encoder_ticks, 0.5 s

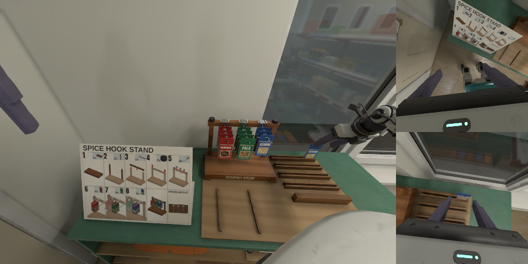R joints 119 110 -114 63 -94 61 -13, 284 -828 939, 41 -26 -88, -54 -84 0, 67. L joints 149 25 -119 82 141 -100 47, 414 150 1279, 0 0 -100, 0 -100 0, 128. Torso joints 401. Base. Head -30 36. Camera 146 -44 1386, 70 -41 -59, -50 -87 0
3404,3297,747,2770,984,2739,1899,67,3745,2334,695,2977,3647,905,2586,128,401,0,0,2048,1706,2457

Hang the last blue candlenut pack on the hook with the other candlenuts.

3407,3277,709,2740,1010,2708,1887,67,3745,2333,695,2975,3647,904,2586,128,400,0,0,2048,1707,2457
